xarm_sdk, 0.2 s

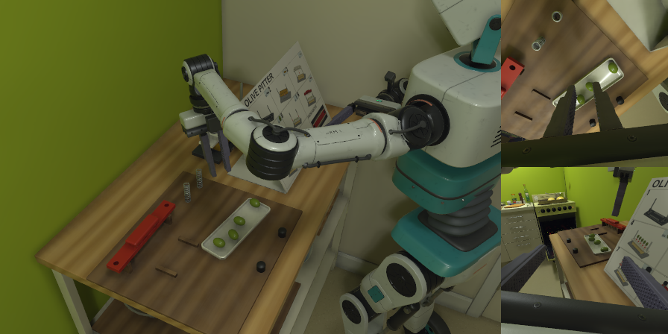R 275 145 156, -17 97 -16, 97 13 -21, 128. L 345 516 153, -23 -5 -97, -16 -98 9, 28. Base. Camera -406 949 885, 63 -44 -64, -56 -83 2
right.set_servo_cartesian([274.8, 145.0, 156.3, -127.3, -74.7, 46.0])
right.set_gripper_position(850)
left.set_servo_cartesian([345.3, 515.7, 153.3, 174.9, 12.3, -10.5])
left.set_gripper_position(186)
base.move(0.0, 0.0, 0.0)

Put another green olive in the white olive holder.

right.set_servo_cartesian([274.7, 145.0, 156.4, -127.4, -74.7, 46.1])
left.set_servo_cartesian([305.3, 531.0, 125.2, 176.8, 16.2, -5.0])
base.move(0.1, 0.0, 0.0)
